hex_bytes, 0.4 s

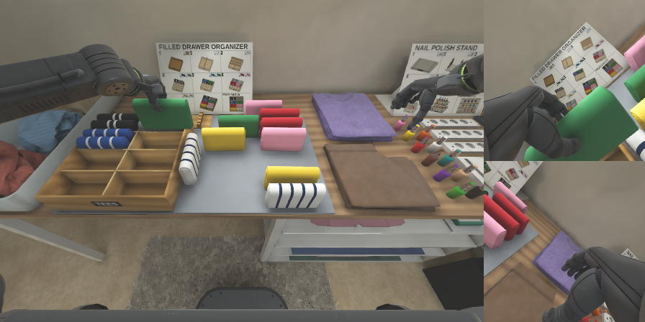R 419 285 393, 0 100 0, 0 0 100, 63, tips 12 1 105, 18 77 106, 4 77 106, -10 77 102, -23 78 90. L -243 311 482, 0 98 21, -1 21 -98, 33, tips 12 -15 104, 18 -61 105, 3 -61 105, -11 -61 102, -23 -57 92. Base. Head 0 50. Camera 547, 0 77 64, 100 0 0

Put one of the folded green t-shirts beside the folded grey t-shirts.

8047FF7FE8008008003A48008008008008008008008008008008008008008008005C37BE8C98137E67F2C6D800800800800800800800800800800800800800800800800800800800800
